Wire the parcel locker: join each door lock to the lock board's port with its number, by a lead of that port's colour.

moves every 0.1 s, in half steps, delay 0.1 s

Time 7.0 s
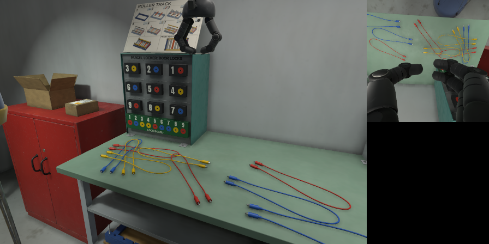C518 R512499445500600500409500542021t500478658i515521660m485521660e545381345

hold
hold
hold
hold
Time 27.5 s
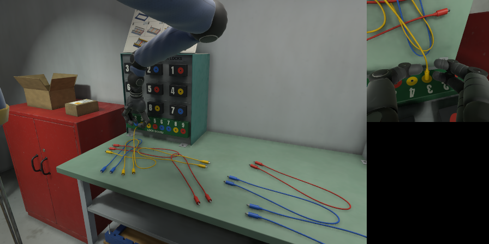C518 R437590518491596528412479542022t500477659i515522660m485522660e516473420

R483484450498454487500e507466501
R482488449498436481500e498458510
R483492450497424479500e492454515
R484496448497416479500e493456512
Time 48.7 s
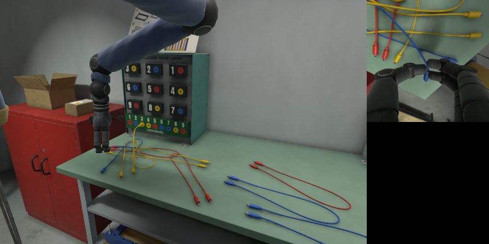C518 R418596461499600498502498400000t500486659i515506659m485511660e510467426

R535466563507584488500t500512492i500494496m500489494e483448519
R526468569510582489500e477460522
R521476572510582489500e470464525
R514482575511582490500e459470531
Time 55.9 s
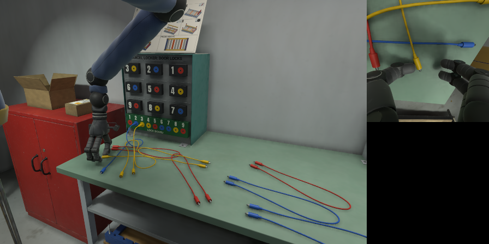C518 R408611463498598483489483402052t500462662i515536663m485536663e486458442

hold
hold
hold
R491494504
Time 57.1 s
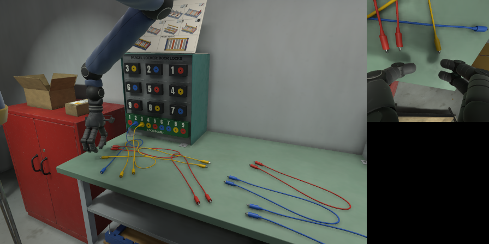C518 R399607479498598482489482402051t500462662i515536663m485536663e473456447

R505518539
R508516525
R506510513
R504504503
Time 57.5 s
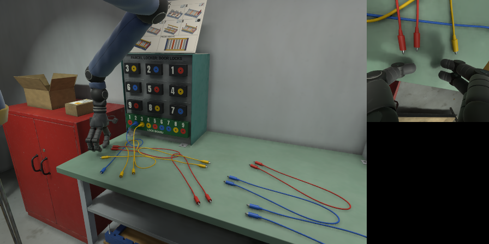C518 R400611486498598482489482402051t500462662i515536663m485536663e470459448

R506502499
R512500497
R516500497
R520500491
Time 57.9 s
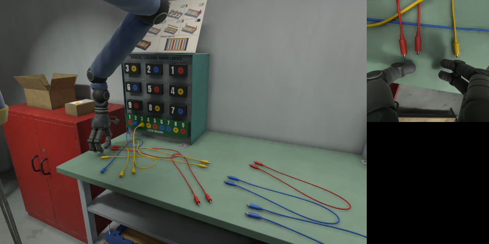C518 R403611486498598483489482402051t500462662i515536663m485536663e472459447

R521500483
R519498475
R515498471t500499500
R512498470
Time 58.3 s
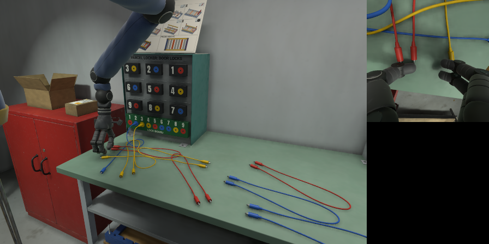C518 R407611481498598483489483402051t500462662i515536663m485536663e477458445

R509498472e512496497
R504498476
R499498480
R498498486
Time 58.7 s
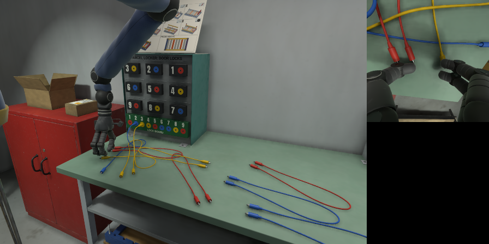C518 R409611476498598483489483402052t500462662i515536663m485536663e480457444

R498498492t500505497i500496497m500496497
R499492498502500499500t500513497i500489498m500488497
R501484502503500501500i500489498
R505474511505500502500i500493499m500494499
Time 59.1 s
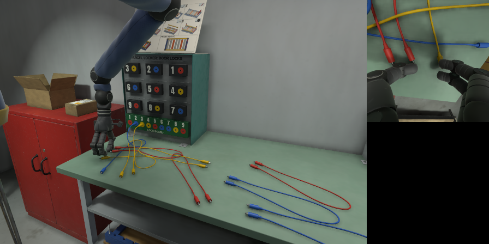C518 R409610475498599484489483402033t500472659i515528661m485527660e482456444

R512468521508500503500t500505500i500494500m500495500
R517472532509500505500t500502499i500499499m500499499
R523478540509500505500t500505498i500497498m500496498
R525486543511502504500t500498500i500499500m500499500
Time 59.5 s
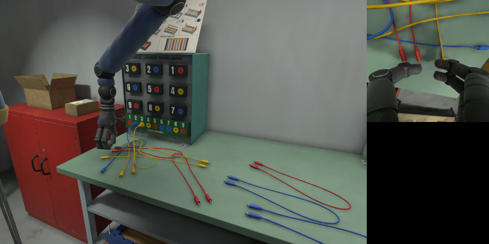C518 R413605482495599489489489401024t500477658i515523659m485524659e487452441

R525490543512502506500t500501499i500496499m500496499
R523494540512500506500t500500501i500499501m500499501
R523496538511500504500t500503499i500498499m500498499e516498492
R518498533510500502500t500500501i500500501m500500501
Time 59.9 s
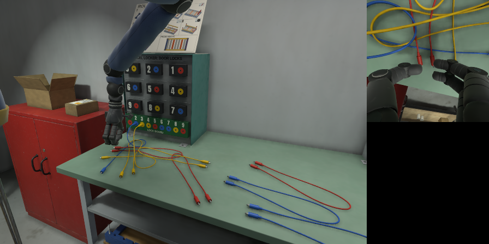C518 R418604491491600497489496401021t500477658i515521659m485521659e492451439

R515498526508500503500
R507500514505500502500t500499501
R504498509
hold
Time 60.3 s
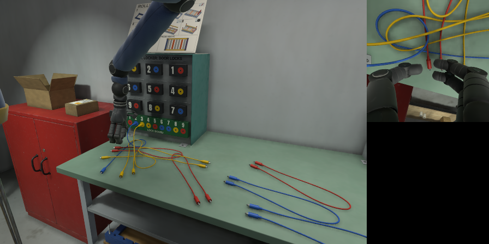C518 R421604495490599501489500401022t500477658i515521660m485521660e494451438

hold
hold
R496498500500498500500t500492500i500508500m500508500
R494500501500496500500t500485503i500515503m500515503
R490502502500492500500i500514503
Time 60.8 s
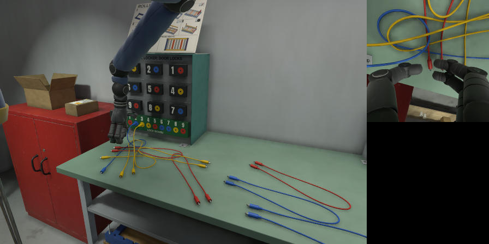C518 R421604496490599501490500401029t500473659i515525660m485525660e493451438

R487504506500488500500
R486506507502484499500
R486508507502484499500
R486510504500486500500
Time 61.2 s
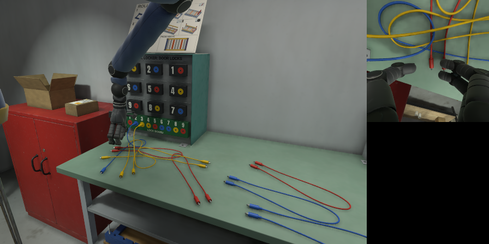C518 R418606497490599500499500400051t500462661i515536663m485536663e490452440

R488510503500488500500
R491512504500490500500
R494514505
R496516502
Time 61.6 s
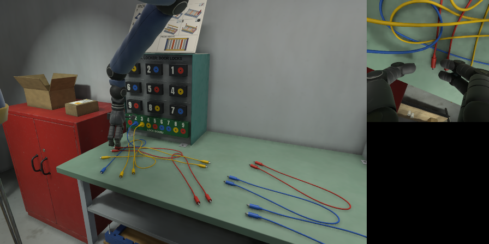C518 R417608498490599499507500400052t500462661i515536663m485536663e487453441

R497516499
R497514499
R497510499
R500506491
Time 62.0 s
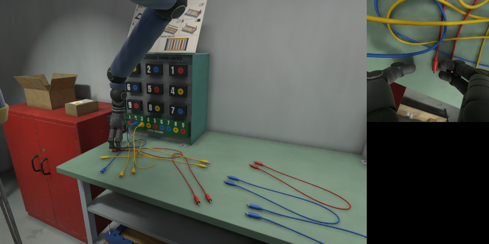C518 R416612498490599499507500400052t500462661i515536663m485536663e486456442

R503500483
R505500478
R507500477i500501500
R506500475
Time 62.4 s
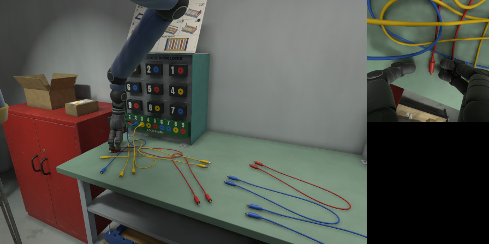C518 R417612495490599499507500400051t500462662i515535663m485536663e489456440

R505500478t500505497i500497497m500497497e523512487
R503500488t500512497i500489498m500489497
R502498495m500489498
R504496500t500508499i500489499m500489499
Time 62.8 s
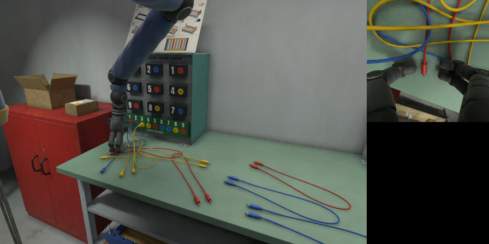C518 R419613492490599499507500400038t500470659i515530660m485530660e492457439

R506498504t500506500i500495500m500495500
R510498506t500501499i500500499m500500499
R511500508t500504498i500498499m500498499
R512500507t500498500i500499500m500499500
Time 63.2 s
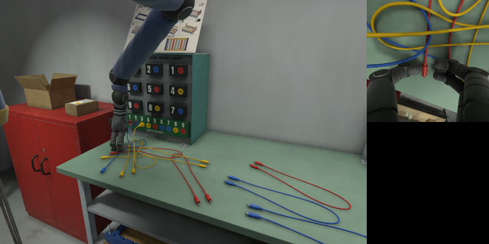C518 R421613493490599499507500400025t500476658i515523660m485524660e492457438

R514500507t500502499i500496499m500496499
R514500507t500500501i500499501m500499501
R511502504t500504499i500498499m500497499
R501502502t500499501i500501501m500501501
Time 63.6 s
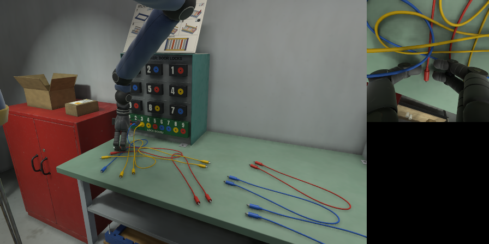C518 R424613494490599499507500400022t500477658i515521659m485521660e493457438

R494502501t500503499i500498500m500497499
R488500499t500505498i500495500m500495499
R488502497m500495498
Rt500503499i500497500m500497499
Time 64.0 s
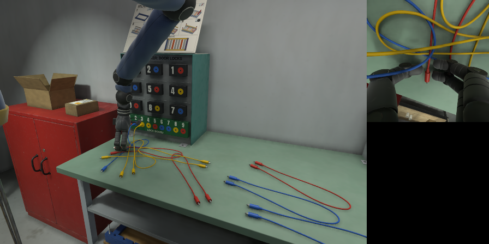C518 R423613495490599499507500400014t500481657i515518658m485518659e493457438

Rt500500501i500499501m500499500
R496500500m500500501
hold
Rt500499501i500500502
R493500499m500500501
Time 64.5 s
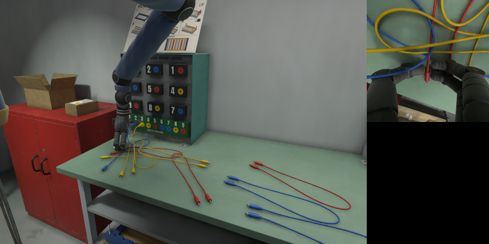C518 R423613495490599499507500400012t500482657i515516658m485516659e492457438

R490498498t500503501i500499502m500497501
Rt500504501i500498502m500496501
Rt500504501i500497502m500496501
R495500498t500504500m500495500
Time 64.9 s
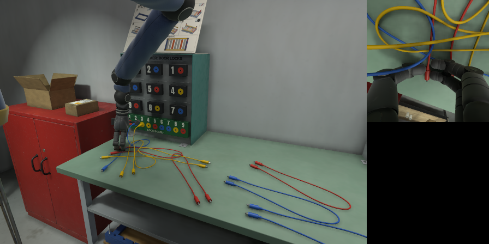C518 R422613495490599499507500400006t500485659i515514659m485513660e492457439

Rt500499500i500497501m500499500
Ri500496501
Ri500496501m500501499
Ri500496501
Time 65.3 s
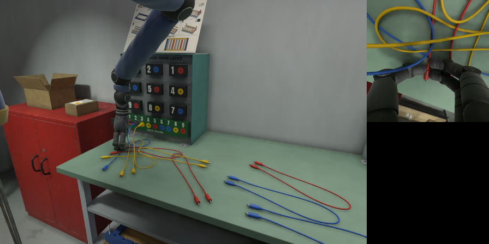C518 R422613494490599499507500400005t500484659i515511659m485513660e492457439

Rt500503499i500500501m500498499
Rt500504498i500500499m500496499
Rt500505497i500499499m500495498
R497500499
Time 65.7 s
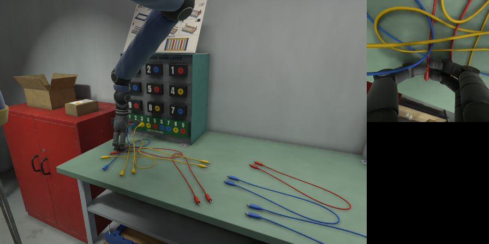C518 R422613495490599499507500400004t500485658i515510658m485513660e492457439

Rt500505497m500495498
R493496499t500506497i500498499
R490494498m500494498
R481490498t500507496i500497499m500493497
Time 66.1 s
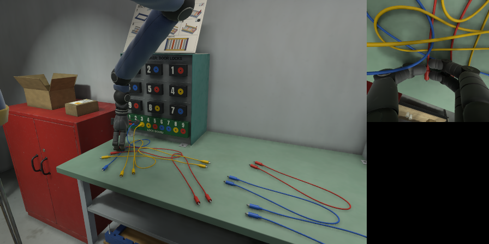C518 R421613494490599499507500400003t500485659i515510658m485513660e492457439

R477484498
R471476499
R469470499t500508495i500496498m500491496
R469464499500502500500
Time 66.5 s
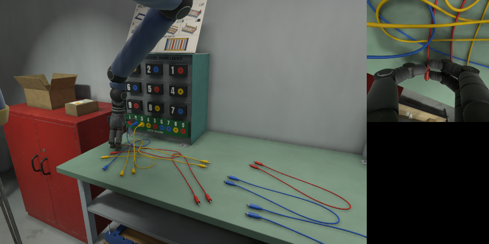C518 R416609494490599499507500400003t500486659i515509658m485513660e490455440

R472462502499506498500t500509495i500495498
R478458506498522496500
R483454510499540494500t500511494i500495498m500490495e490488507
R489456514498558490500e486494507
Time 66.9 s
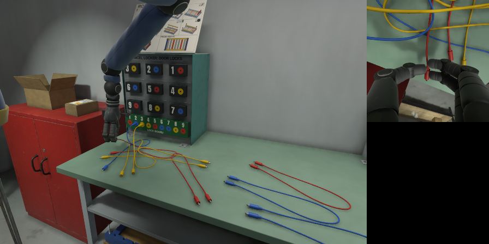C518 R412600496492600500491500400002t500486659i515508659m485513661e488451441

R489456519499570489500t500512493i500494497m500488495e481498511
R493462523501576488500
R496464529501580488500t500513492i500493496m500487494
R498470534503580488500
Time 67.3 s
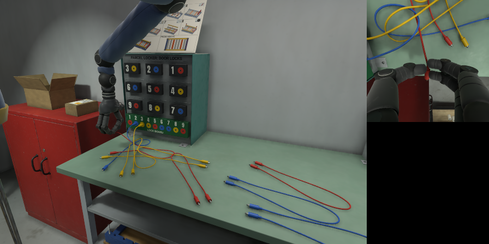C518 R411592501500600502442502419001t500486660i515507658m485513661e485451442

R501476539506582488500
R502486541508580489500e465518515
R505494542510582489500
R503502543512582488500
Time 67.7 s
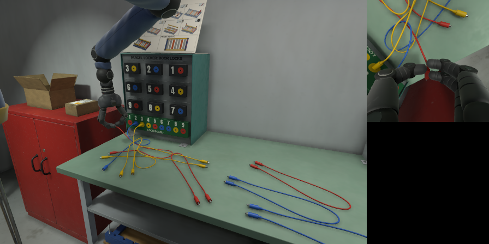C518 R412589510510599505406511466001t500486660i515506658m485513661e479455445

R505508542513578490500
R505512539515574490500
R509516538516568492500e458518513
R510518535514554493500e454500515
